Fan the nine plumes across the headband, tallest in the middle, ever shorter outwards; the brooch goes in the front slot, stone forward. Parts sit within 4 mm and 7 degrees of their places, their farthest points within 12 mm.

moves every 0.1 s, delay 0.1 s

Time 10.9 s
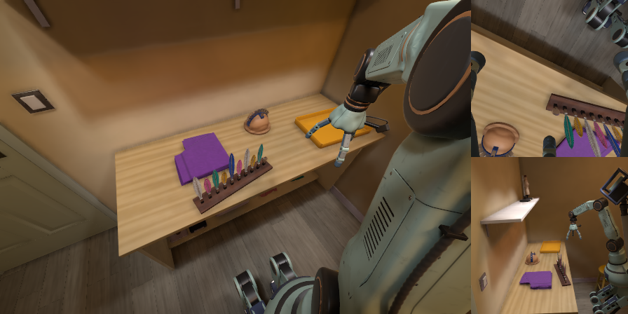C549 R586604354501600500408500460142t500418647i571541647m429541647e552513280

hold
R500498500
R500493500e501493499
R500486500e501486499
R500480500e501481499
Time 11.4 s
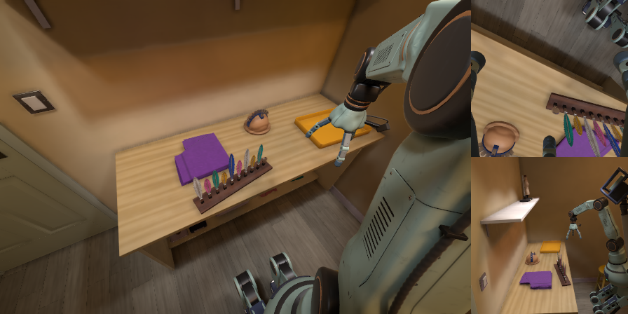C549 R585604354501600500408500460142t500418647i571541647m429541647e552513280

R500476500e501480498
R500475500e501479498
R500477501e501479499
R500479501e501479500
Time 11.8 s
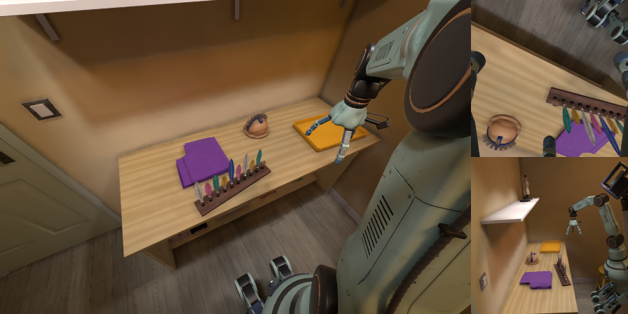C549 R585602355501600500408501460142t500418647i571541647m429541647e552513280

R500479501e501479500
R499479500e501479500
R499479500e501478500
R500478501e501477500
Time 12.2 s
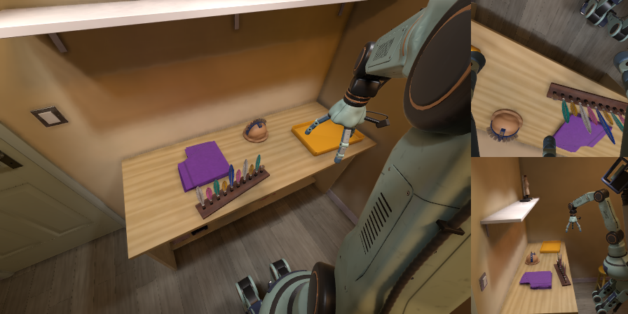C549 R585601356501600500408500460142t500418647i571541647m429541647e552513280

R500478501e501476500
R500480500e501476500
R500480500e501476500
R500481500e502476501
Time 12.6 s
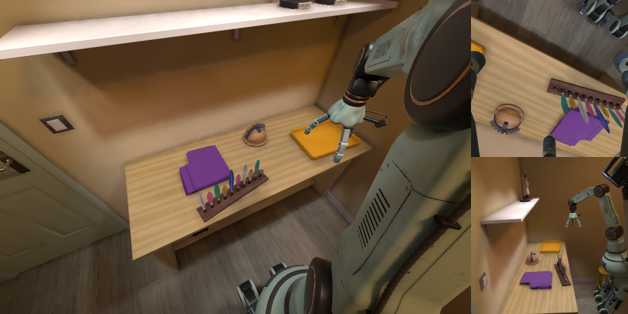C549 R585602357501600500408500460142t500418647i571541647m429541647e553513281

R500486500500500500500e502476502
R500493499e502481503
hold
hold
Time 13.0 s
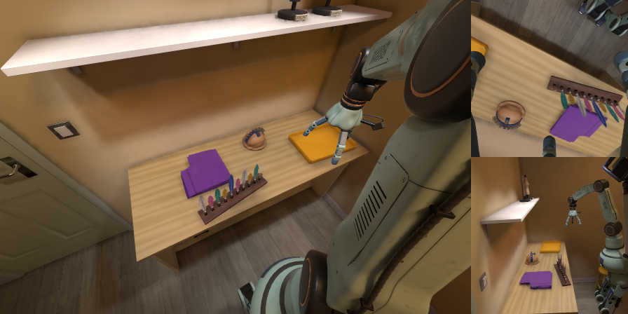C549 R584605357500600500408500460142t500418647i571541647m429541647e553511282

hold
R501497499
hold
B500499501
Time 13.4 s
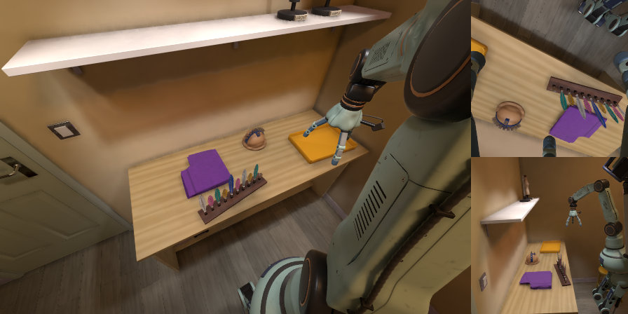C549 R585605357501600500408500460142t500418647i571541647m429541647e553511283

B498495505
B495488512
B493480520
B491474525
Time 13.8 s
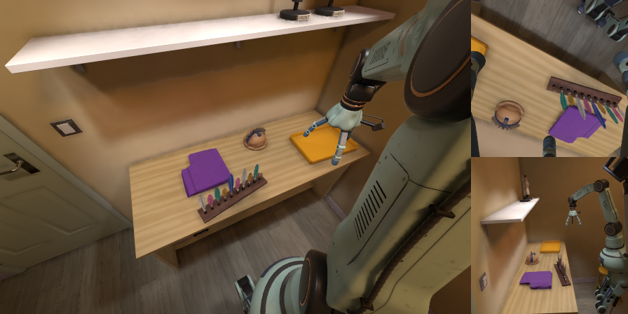C549 R585605357501600500408501460142t500418647i571541647m429541647e553511283

B490470529
B489467532
B489467533
B489467532
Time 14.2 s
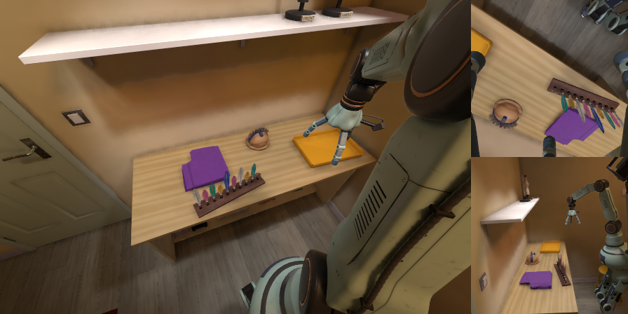C549 R585605357501600500408501460142t500418647i571541647m429541647e552511282

B489469530
B491474526
B493480520
B495487513
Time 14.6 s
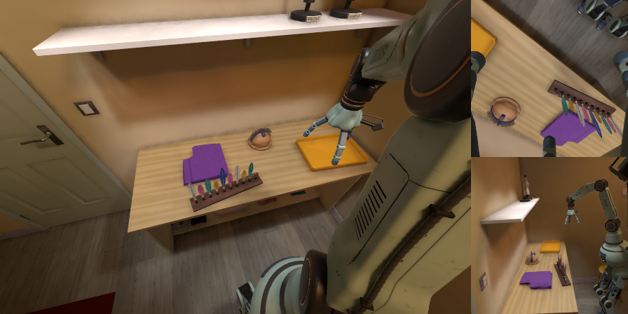C549 R584605357500600500408500460142t500418647i571541647m429541647e551511282

B498494506
hold
hold
R499500500
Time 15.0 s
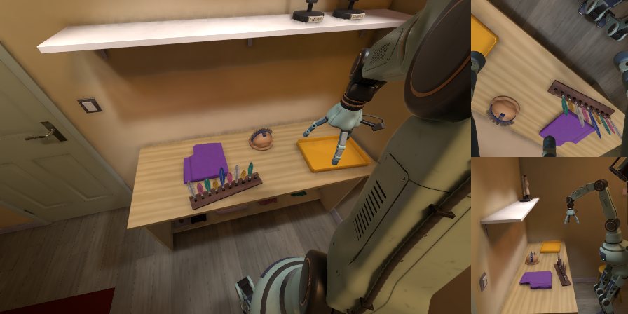C549 R585605357501600500408500460142t500418647i571541647m429541647e553511282

hold
hold
hold
hold
R495505501501499500500t500509500i492495500m508495500
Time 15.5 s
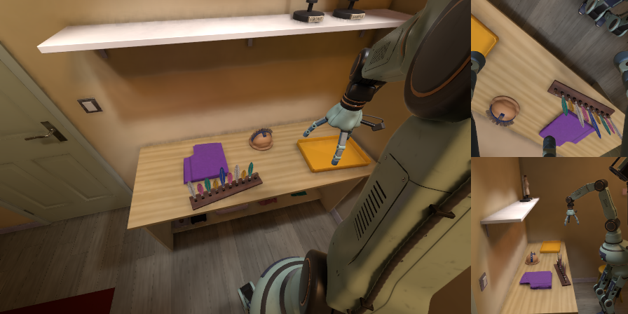C549 R584605357501600500408500460142t500418647i571541647m429541647e553511282

R488512502502498500500t500512500i490494500m510494500
R478520503504497500500t500511500i491495500m509495500
R469528505505497500500t500508499i491495499m509495499
R463533505507496500500t500506500i491495500m509495500
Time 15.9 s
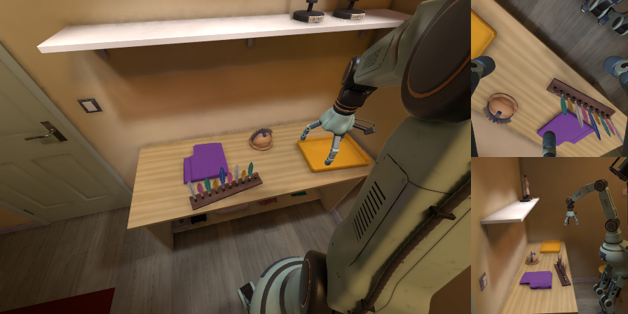C549 R579610358501600503409502458125t500430647i561535647m439535647e552511282

R461535504508494500500t500505500i491495500m509495500
R460534502509494500500t500506500i490494500m510494500
R460533501510495500500t500507500i490494500m510494500
R459532499510494500500t500508500i490494500m510494500
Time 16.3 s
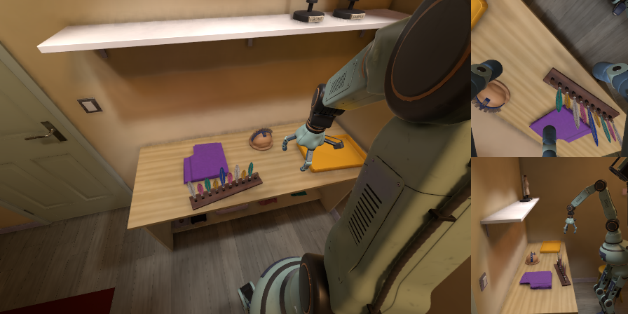C549 R563625360501599514413507451103t500437647i550529647m450529647e549511283

R459532498510494500500t500508500i490494500m510494500
R458533498511494500500t500508500i490494500m510494500
R458533497511494501500t500508500i489494500m511494500
R458532496511493502500t500508500i489494500m511494500
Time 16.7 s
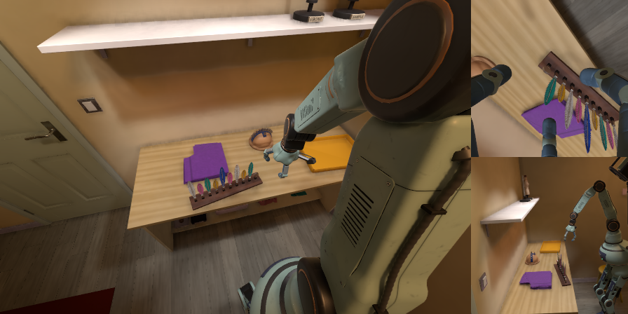C549 R545639361499596529418516446077t500447647i538522647m462522647e545513287

R458533496511493502500t500511500i489494500m511494500
R457533495512493502500t500512500i489494500m511494500
R456532495512493503500t500512500i489494500m511494500
R457532494512492504500t500512500i495497500m505497500
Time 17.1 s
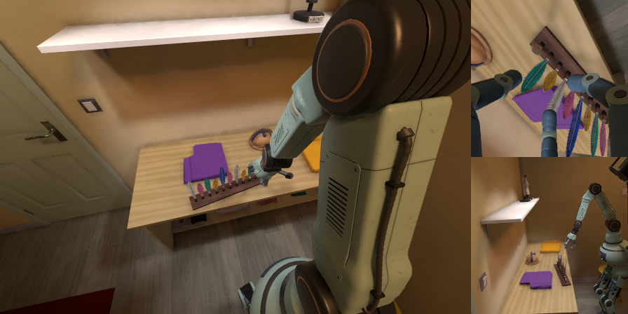C549 R527653359494590544423523441049t500460647i525515647m475515647e538518297

R459532493512492504500t500513500i495497500m505497500
R459533491513491505500t500513500i496498500m504498500
R460532489513491505500t500503499i494496498m506496498
R466528487512492505500t500512494i481489490m519489490
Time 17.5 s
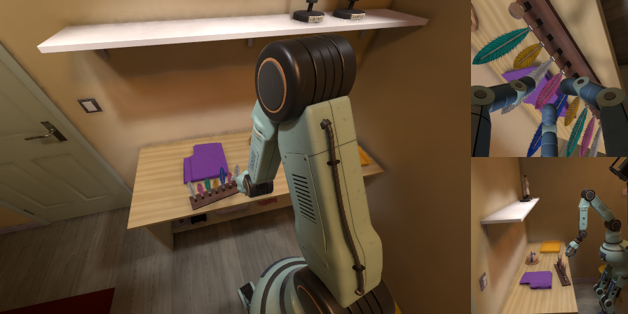C549 R508667357483580558429531437028t500476647i518511647m482510647e523531312

R472523486511492505500t500505498i495497497m506497497
R475521484511492505500t500513496i488493493m512493493
R477519482512492505500t500516493i484491489m516491489
R482515484511493505500t500496502i505503503m495503503
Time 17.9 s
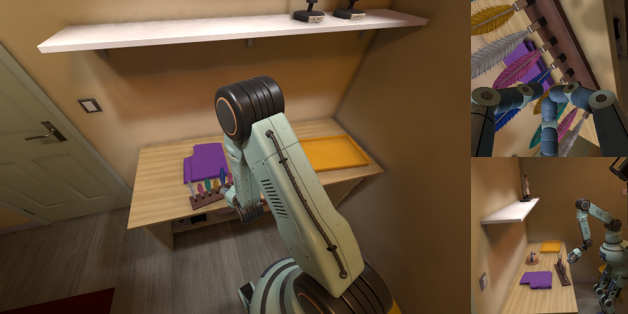C549 R495677351470568567434537434004t500485643i507504642m493504642e507549321

R486512489508495504500t500492505i510508506m490508506
R488515500504497502500i510508505m489508505
R488518510t500497502m493504503
R490517514
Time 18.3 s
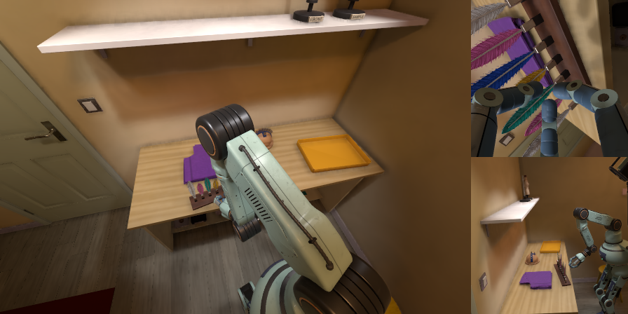C549 R487684347462558572437541434016t500482646i513508646m487508646e497565324

R493513513
R497507507
hold
hold
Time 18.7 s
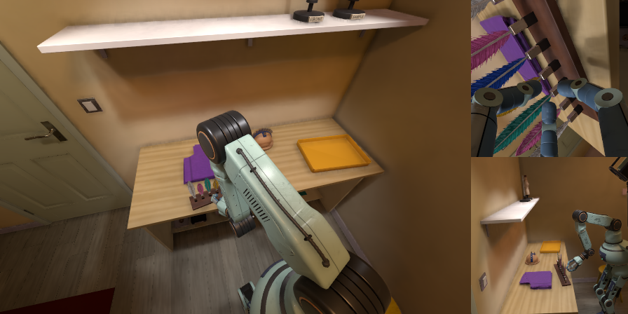C549 R484689352462558572437541434021t500482647i516510646m484509647e496570325

R498503505
R495507511
R493510514
R494509512
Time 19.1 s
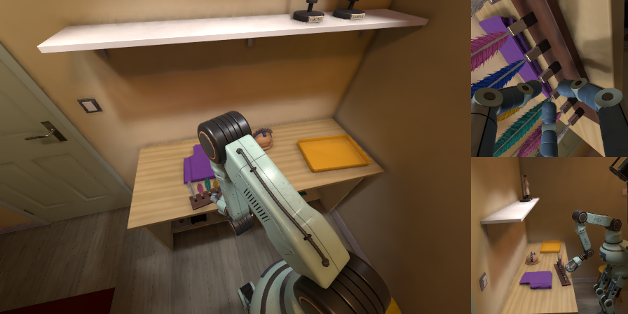C549 R483691354462558572437541434021t500482647i516510646m484509647e497570326

R497506507
R499501502501500501500
R500500500
R500500500500500500500
